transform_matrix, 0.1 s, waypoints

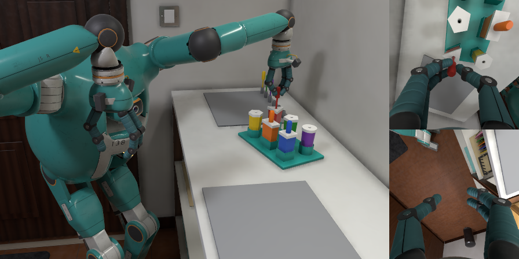R 401 -273 1068, 0 0 -100, 95 31 0, 48, tips 0 -33 145, 12 32 147, -12 33 146. L 471 398 1016, 2 4 -100, -39 -92 -4, 5, tips 0 11 145, 12 -11 146, -12 -13 146. Base. Camera 922 -712 1434, -53 73 -44, 81 59 1
right matrix: -0.314 0.949 0.003 0.401 0.949 0.314 -0.005 -0.273 -0.005 0.001 -1.000 1.068; gripper: 0.048; thumb: 0.000 -0.033 0.145; index: 0.012 0.032 0.147; middle: -0.012 0.033 0.146
left matrix: 0.919 -0.395 0.017 0.471 -0.395 -0.918 0.040 0.398 0.000 -0.044 -0.999 1.016; gripper: 0.005; thumb: 0.000 0.011 0.145; index: 0.012 -0.011 0.146; middle: -0.012 -0.013 0.146
base: 0.000 0.000 0.000

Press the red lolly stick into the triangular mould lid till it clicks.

right index: 0.012 0.032 0.146; middle: -0.012 0.032 0.146
left matrix: 0.918 -0.395 0.017 0.471 -0.396 -0.917 0.041 0.398 -0.001 -0.044 -0.999 0.979; gripper: 0.000; thumb: 0.000 0.004 0.142; index: 0.012 -0.006 0.144; middle: -0.012 -0.006 0.144
